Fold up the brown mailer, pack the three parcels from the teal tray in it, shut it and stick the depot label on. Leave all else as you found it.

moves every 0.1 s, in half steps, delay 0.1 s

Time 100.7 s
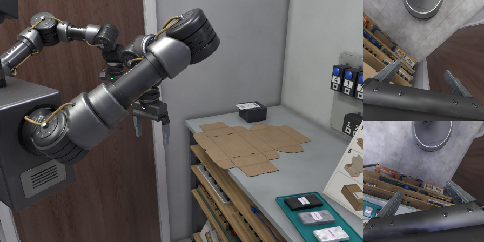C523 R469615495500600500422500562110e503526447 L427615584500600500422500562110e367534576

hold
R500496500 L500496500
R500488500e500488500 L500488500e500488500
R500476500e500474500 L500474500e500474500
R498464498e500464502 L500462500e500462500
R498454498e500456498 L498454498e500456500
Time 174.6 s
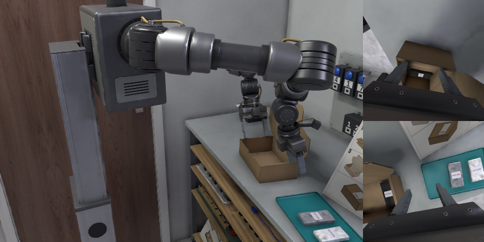C523 R591644485529596504514500401062e569543428 L573654572507588453599500516080e511569606

R526512388e466496404
R523526397e464508417
R516562428e477530457
R510590462500502500500e491548497
R505566491e500536512
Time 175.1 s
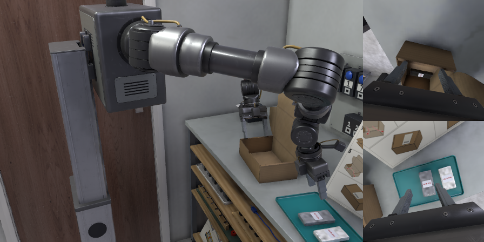C523 R596653460529596504512500401059e562548413 L573654572508588453599500516080e511569606

R502526500e499516504
hold
hold
hold
hold
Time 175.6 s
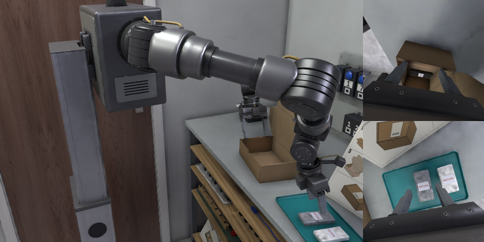C523 R596659459529596503511500401059e562550413 L573654572507588453599500516080e511568606

R503518506
R503534506500500500503
R501542506
R502542502
R502542502
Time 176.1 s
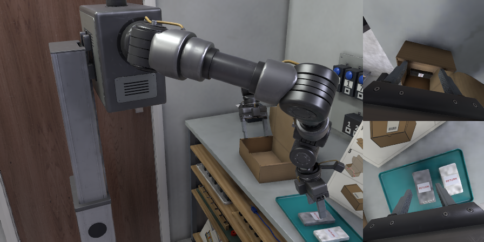C523 R597665460529596503511500401062e562555416 L573654572507588453599500516080e511568606

R502540502500500500497
R500526502
hold
R502502502500500500497
R502500502
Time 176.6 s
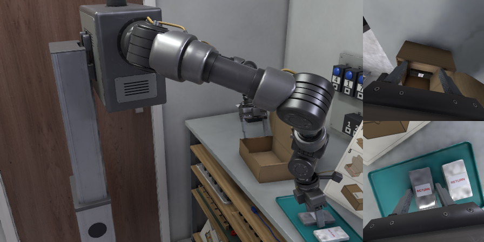C523 R597672460529596503511500401056e562559418 L573654572507588453599500516080e511568606

R502500502500500500497
hold
R502502502500500500497
hold
R500502502500500502497
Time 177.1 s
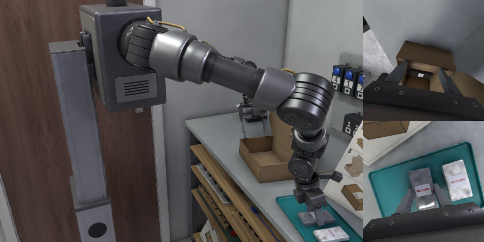C523 R597672460530595503511500401051e562559418 L573654572507588453599500516080e511568606

hold
R502502500
R502502500
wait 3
R502498502
R502486502
R502468502
